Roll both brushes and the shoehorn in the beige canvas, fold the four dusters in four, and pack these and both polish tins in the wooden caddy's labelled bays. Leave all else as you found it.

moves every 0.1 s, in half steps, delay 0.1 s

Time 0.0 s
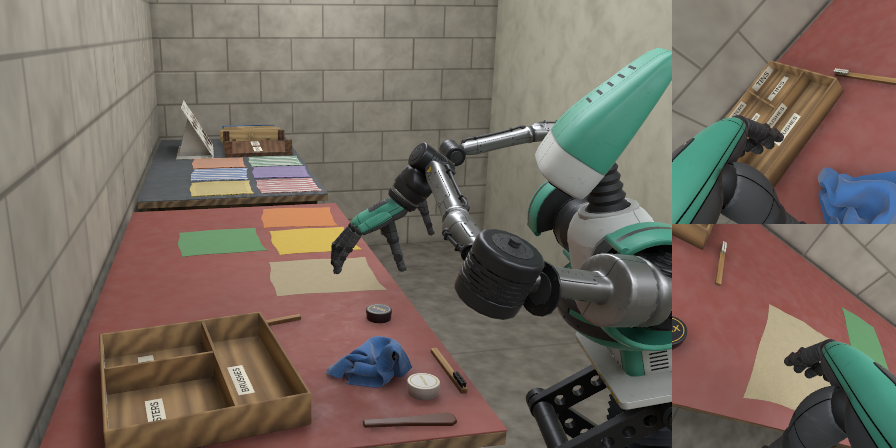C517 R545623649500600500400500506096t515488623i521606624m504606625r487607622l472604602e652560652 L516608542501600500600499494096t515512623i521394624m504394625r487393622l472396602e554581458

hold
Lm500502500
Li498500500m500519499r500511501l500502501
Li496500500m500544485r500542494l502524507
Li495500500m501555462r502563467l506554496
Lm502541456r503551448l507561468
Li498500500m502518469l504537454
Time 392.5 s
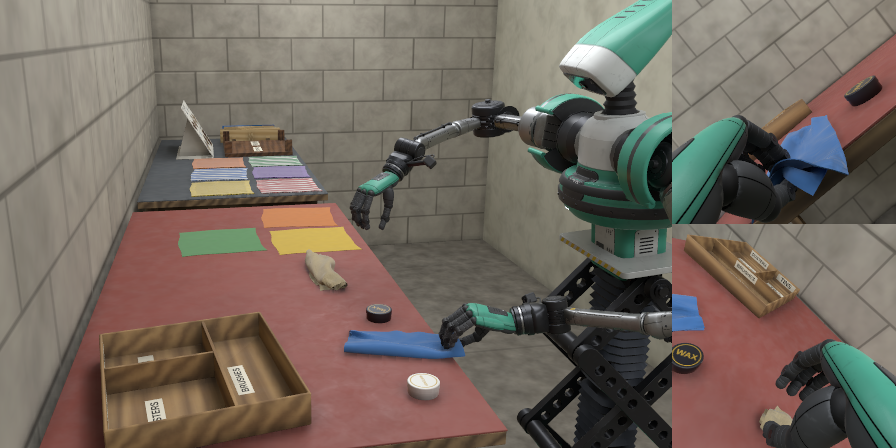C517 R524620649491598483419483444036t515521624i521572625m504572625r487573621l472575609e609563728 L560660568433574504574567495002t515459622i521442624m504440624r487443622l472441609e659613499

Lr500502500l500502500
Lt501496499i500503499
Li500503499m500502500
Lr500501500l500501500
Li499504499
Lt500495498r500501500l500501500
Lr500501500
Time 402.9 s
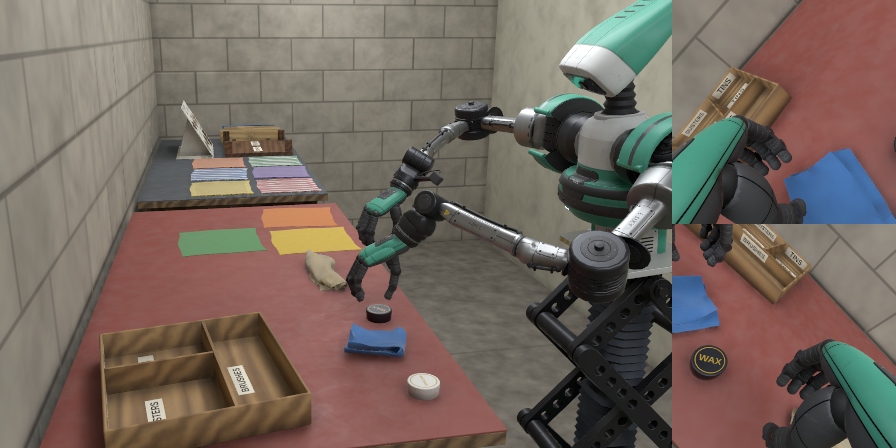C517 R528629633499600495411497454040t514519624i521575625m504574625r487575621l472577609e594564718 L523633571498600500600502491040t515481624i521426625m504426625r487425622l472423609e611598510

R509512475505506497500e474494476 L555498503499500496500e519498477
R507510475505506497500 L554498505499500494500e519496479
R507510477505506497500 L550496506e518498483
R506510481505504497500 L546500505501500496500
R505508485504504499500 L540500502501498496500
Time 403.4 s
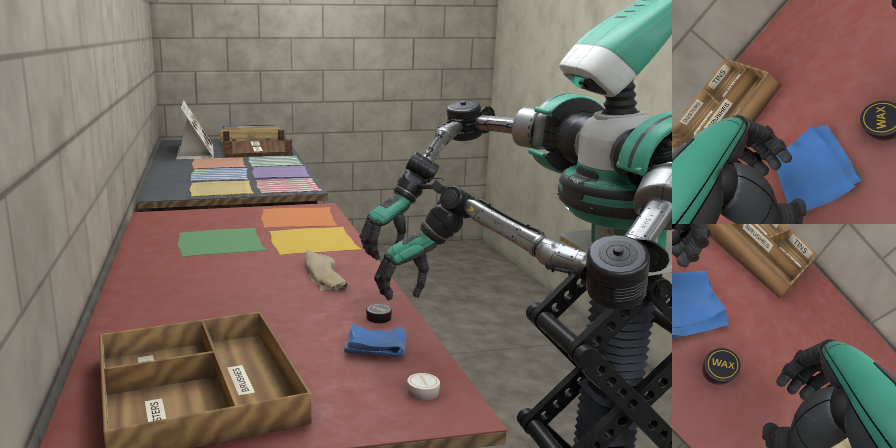C517 R531632627502600500409502459040t514519624i521575625m504574625r487575621l472577609e588563712 L537633572501600500600499491040t515481624i521426625m504426625r487425622l472423609e616598505

R503506486502502498500 L534498503
R502504490500502498500 L524498503498500498500
R501502494 L516500503
L508500502
R500500500502500500500
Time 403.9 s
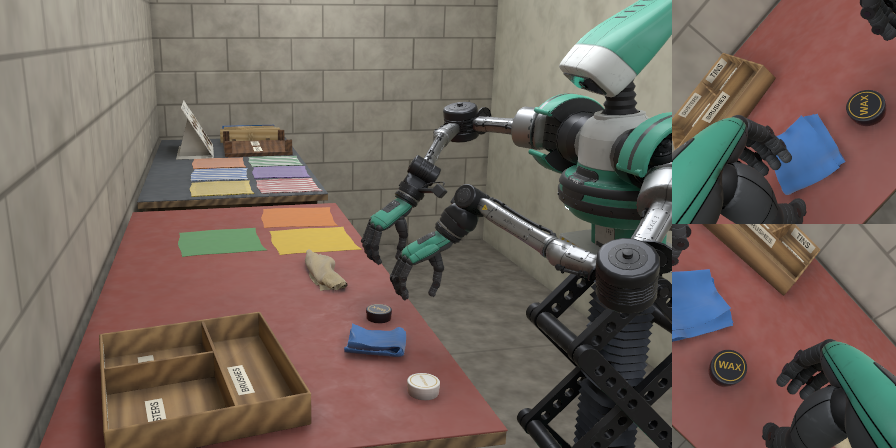C517 R531633624503600501408503460040t514519624i521575625m504574625r487575621l472577609e586563710 L543633573503600499600497492040t515481624i521426625m504426625r487425622l472423609e618599503

hold
hold
hold
B500497500
B500493500
B500487500
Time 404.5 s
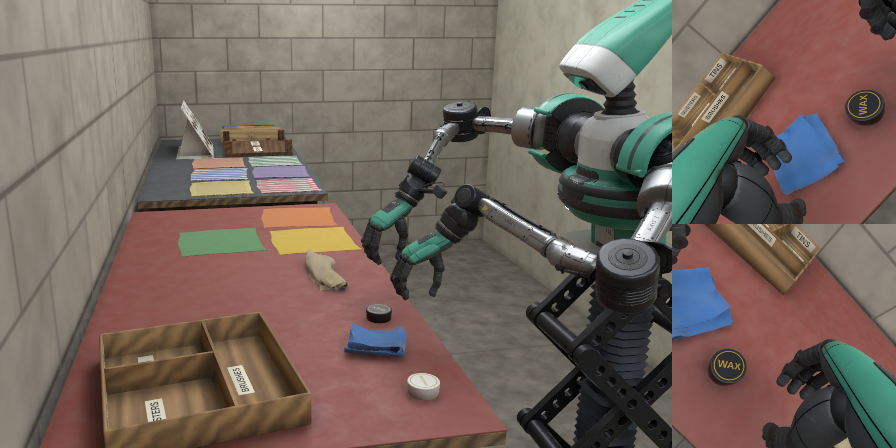C517 R531633625503600502408504460040t514519624i521575625m504574625r487575621l472577609e586563711 L543633574503600500600497492040t515481624i521426625m504426625r487425622l472423609e618599505

R501500504 B500482500
B500477500
B500472500
B500467500
B500463500
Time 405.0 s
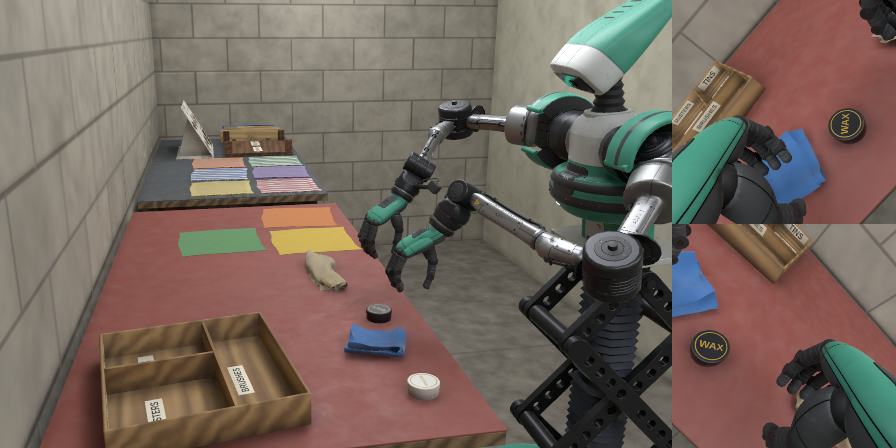C517 R529633639503600502408503460040t514519624i521575625m504574625r487575621l472577609e584563724 L541633587503600500600497492040t515481624i521426625m504426625r487425622l472423609e616599518

B500459500
B500455500
B500451500
B500448500
B499446499
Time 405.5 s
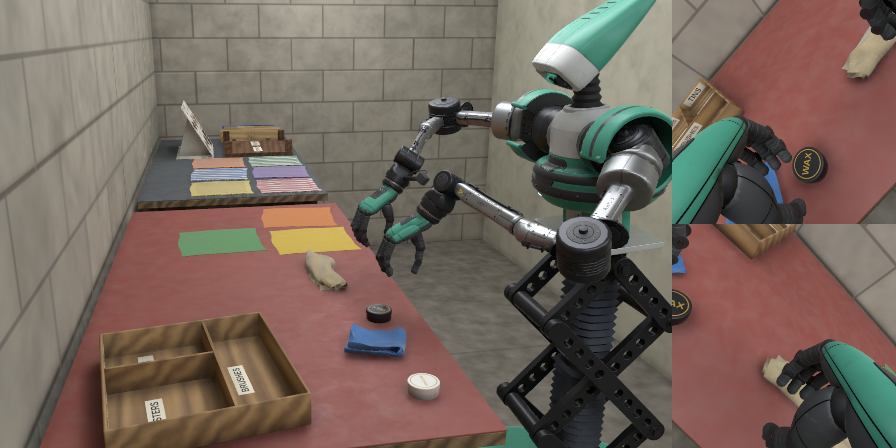C517 R525633664503600502408503460040t514519624i521575625m504574625r487575621l472577609e579563749 L537633612503600500600497492040t515481624i521426625m504426625r487425622l472423609e611599543

B499443499
B500441500
B500439500
B500438500
B500437500
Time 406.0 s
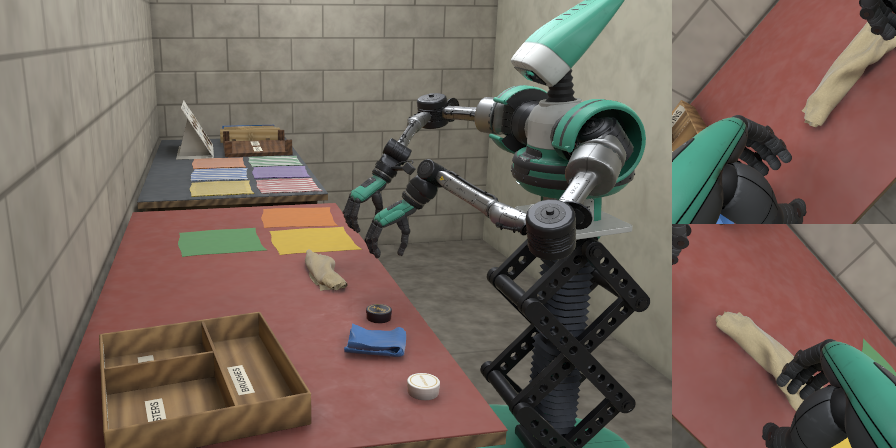C517 R519633697503600502408503461040t514519624i521575625m504574625r487575621l472577609e575563782 L531633645503600500600497492040t515481624i521426625m504426625r487425622l472423609e606599575

B500437500
B500437500
B500438500
B500439500
B500440499
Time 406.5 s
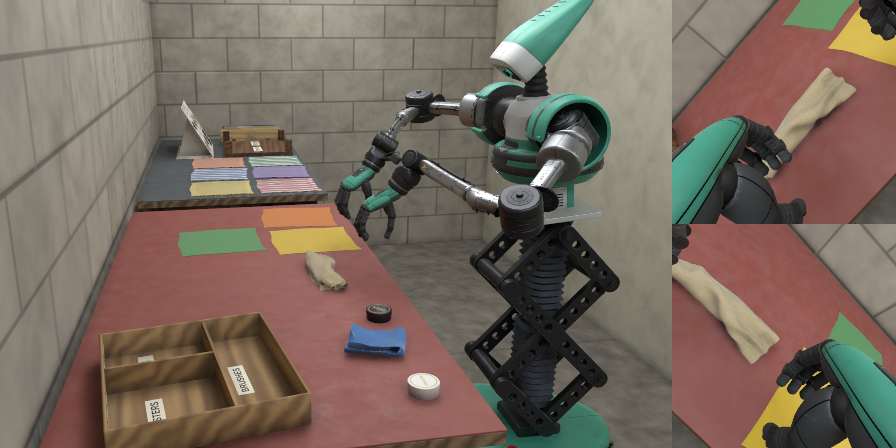C517 R514633731503600502408503461040t514519624i521575625m504574625r487575621l472577609e569563816 L526633679503600499600497492040t515481624i521426625m504426625r487425622l472423609e601599609

B500442500
B500444500
B500447500
B499450500
B499454500
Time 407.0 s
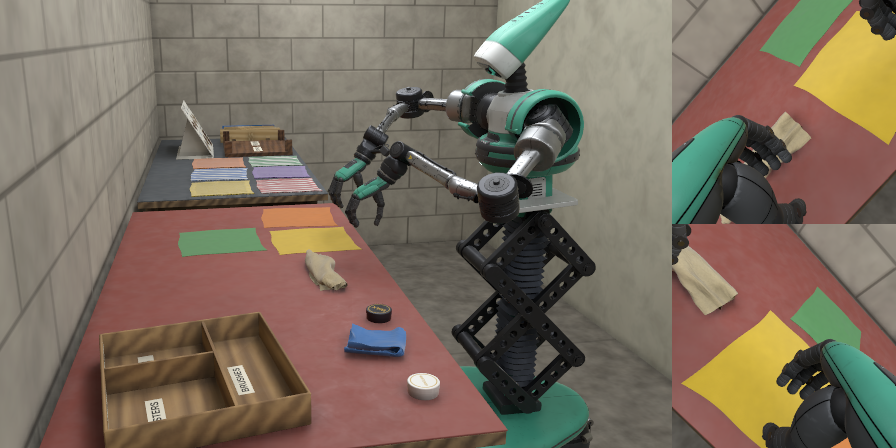C517 R509633761503600502408503461040t514519624i521575625m504574625r487575621l472577609e564563845 L521633709503600499600497492040t515481624i521426625m504426625r487425622l472423609e596599639

B500457500
B500461499
B500466500
B500471500
B500475500
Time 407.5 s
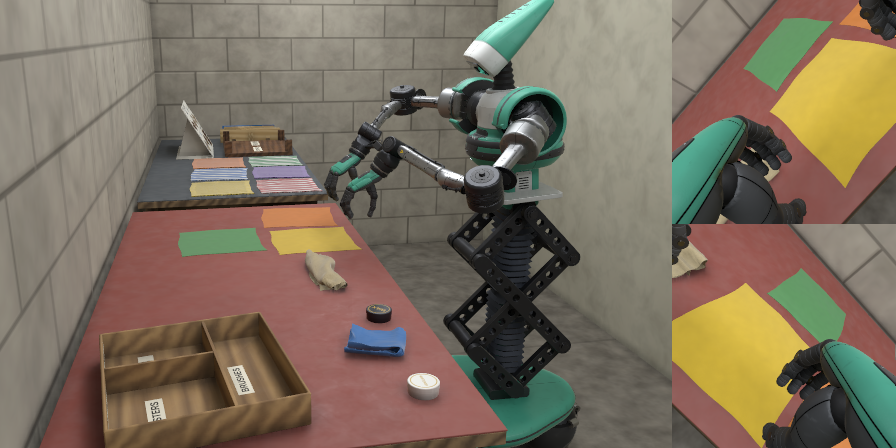C517 R506633781503600501408503461040t514519624i521575625m504574625r487575621l472577609e561563866 L518633729503600499600497492040t515481624i521426625m504426625r487425622l472423609e593599659

R501498496 B500480500
B500485500
B500491500
B500496500
hold
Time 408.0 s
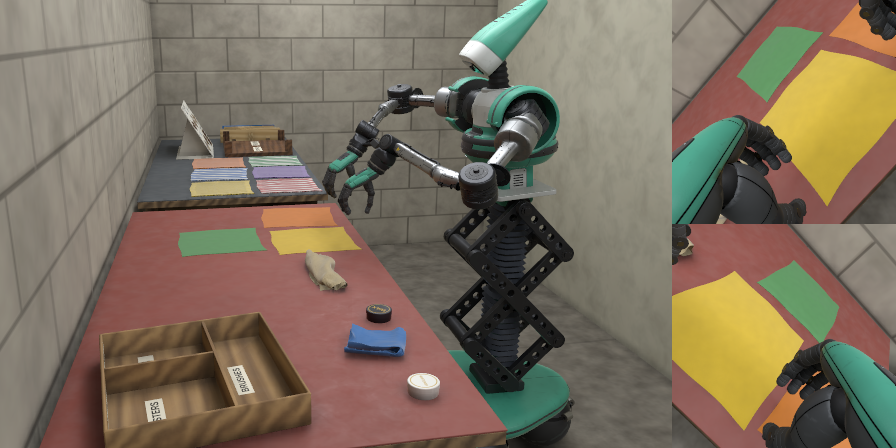C517 R505633788503600501408503461040t514519624i521575625m504574625r487575621l472577609e560563873 L517633736503600499600497492040t515481624i521426625m504426625r487425622l472423609e591599666

hold
hold
hold
R500504502 L500504502
R500508500 L500508500
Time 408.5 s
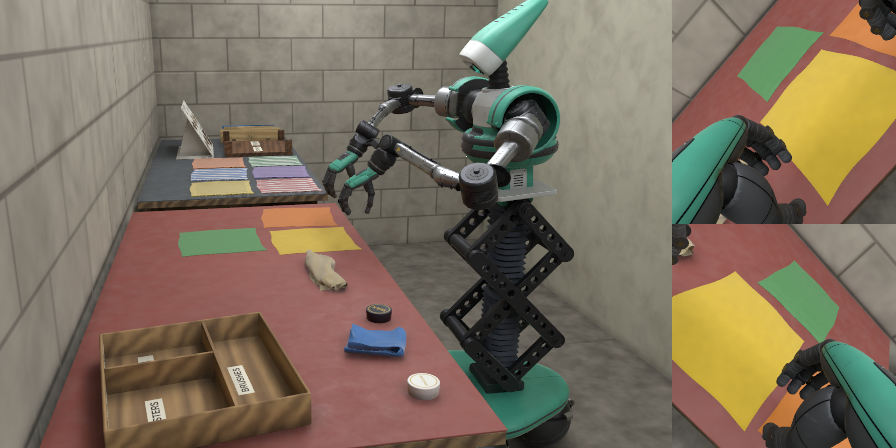C517 R505633788503600502408503461040t514519624i521575625m504574625r487575621l472577609e560563872 L517633736503600499600497492040t515481624i521426625m504426625r487425622l472423609e591599666

R502516500 L500516500
R502524500500500498500 L500524500500500498500
R502532500 L502530500
R502534500 L500534502
R502538502 L500538502
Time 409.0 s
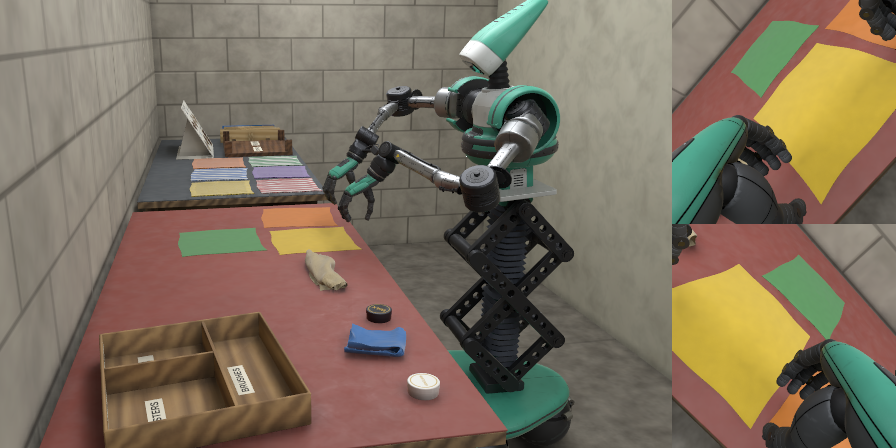C517 R505640788504600502408505461040t514519624i521575625m504574625r487575621l472577609e559566872 L517640736504600500600496492040t515481624i521426625m504426625r487425622l472423609e593601667

R500540502500500498500 L500540502500500498500
R502542502 L500542500
R502542502 L502542500498500498500
R502540500500500498500e494510491 L500540500
R502536500 L500536502500500498500
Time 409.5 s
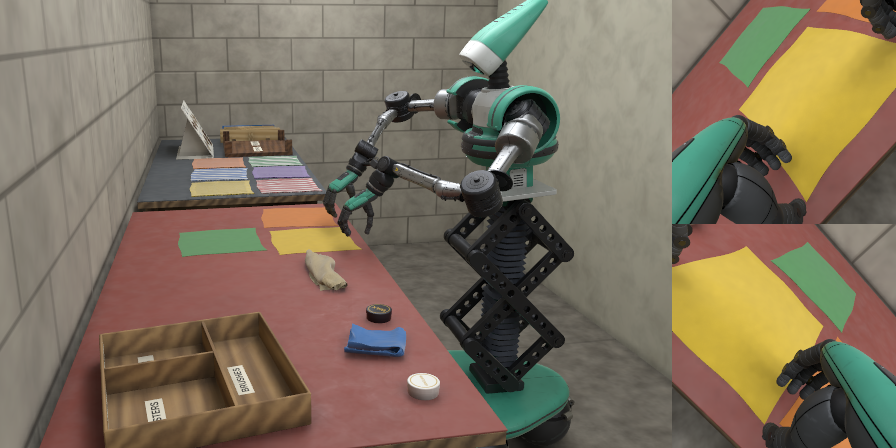C517 R506652788506600502408506461040t514519624i521575625m504574625r487575621l472577609e558570870 L517652736506600499599494492040t515481624i521426625m504426625r487425622l472423609e594605668

R500530502 L502532500
R502526500 L502526500
R502518500 L500518500
R502512500 L500512500
hold
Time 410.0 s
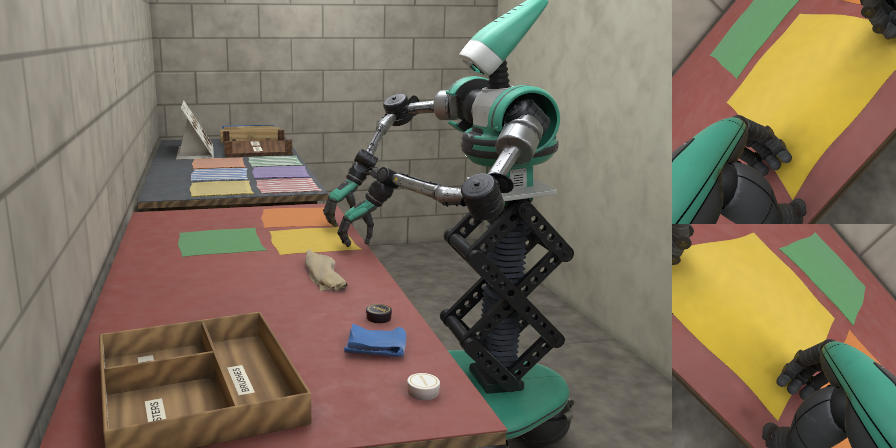C517 R506658788506600502408506461040t514519624i521575625m504574625r487575621l472577609e558573868 L517658737507600499599493492040t515481624i521426625m504426625r487425622l472423609e595607670

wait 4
L500498500
hold
hold
hold
R500500502
R500502500 L500502500
R500504500
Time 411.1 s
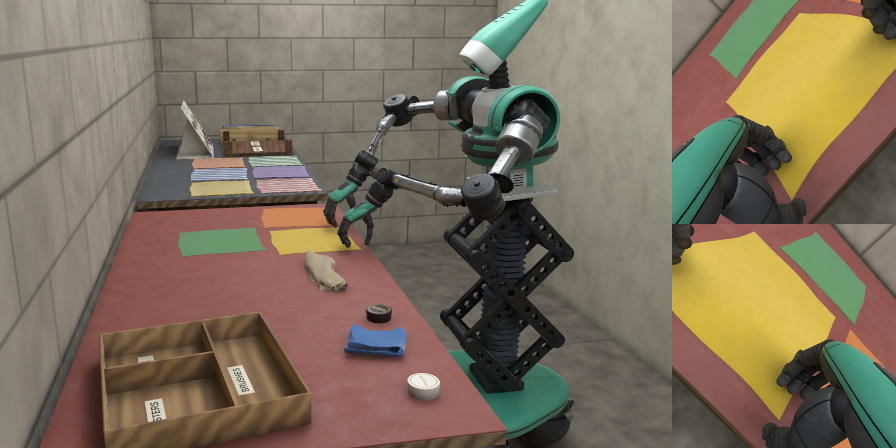C517 R506658789506600502408506461040t514519624i521575625m504574625r487575621l472577609e558573868 L517658737507600499599493492040t515481624i521426625m504426625r487425622l472423609e595607670

R500504500 L502504500
R500504500 L502504500
L500504500
R502502500 L500502500
R502502500 L500504500
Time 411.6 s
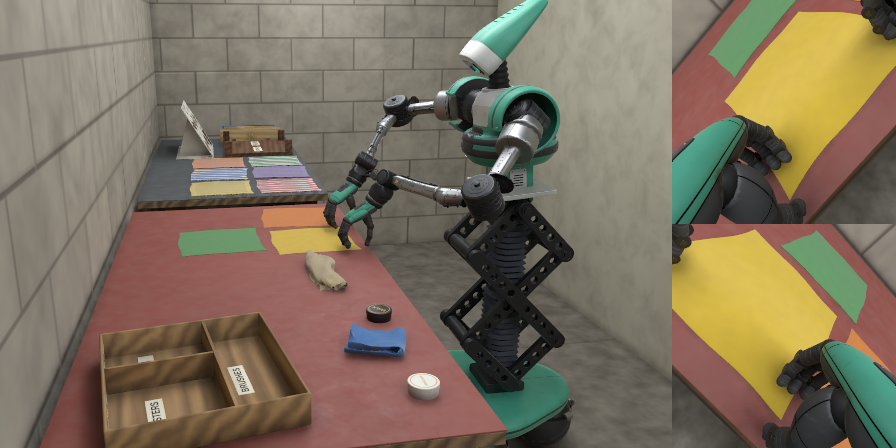C517 R506659788506600502408506461040t514519624i521575625m504574625r487575621l472577609e557574868 L517659737507600500599493492040t515481624i521426625m504426625r487425622l472423609e595607670

R500502500
hold
R500500500
hold
Li500499501
R502500500 L502502498m500500501
R504502501 L504502499
R508504500500500498500 L509502498
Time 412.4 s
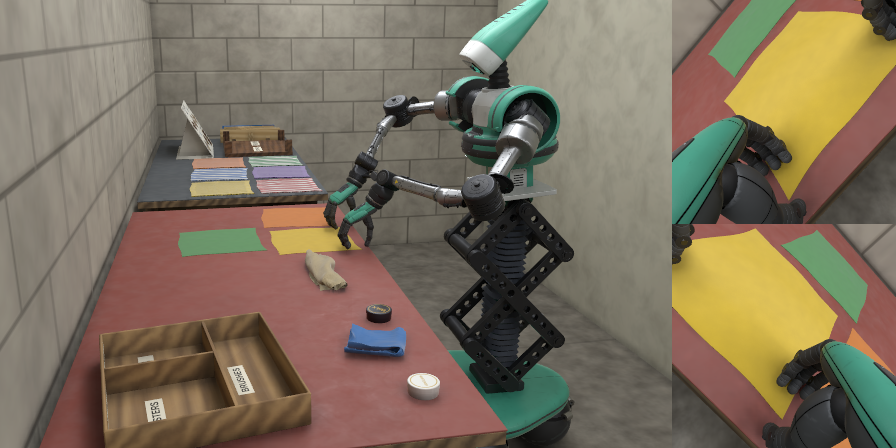C517 R506660789506600502408506461040t514519624i521575625m504574625r487575621l472577609e558574868 L517659737506600500599494492041t515481624i521426626m504425625r487425622l472423609e596607670

R513504498 L515504499
R518504500i500499500 L518504500
R522502500 L520504500m500501499
R525502499 L523502499
R527502499i501499500 L525502497i500501499
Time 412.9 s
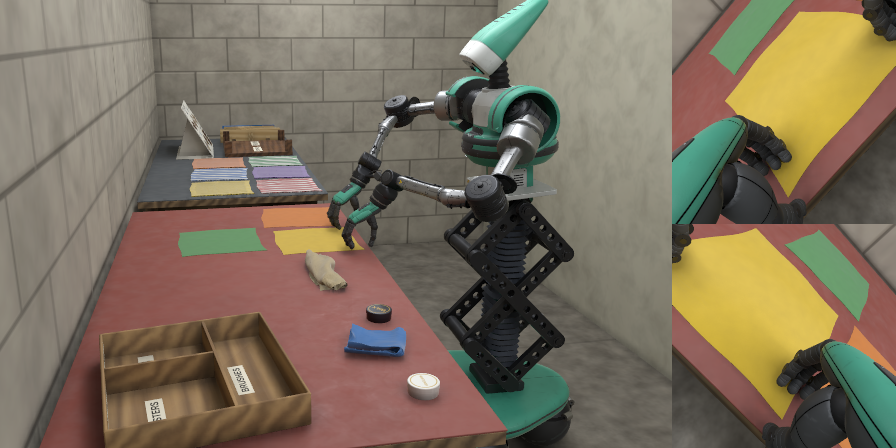C517 R510660788506600502408507461040t514519624i521575625m504574625r487575621l472577609e559575870 L521659736506600500599494492041t515481624i521425626m504426625r487425622l472423609e598607668

R527502499 L525502499i500502499
R527502499m501500501 L525502499498500498500
R527502499 L525502499
R527502499 L523502499500500498500
R525502499 L521502498
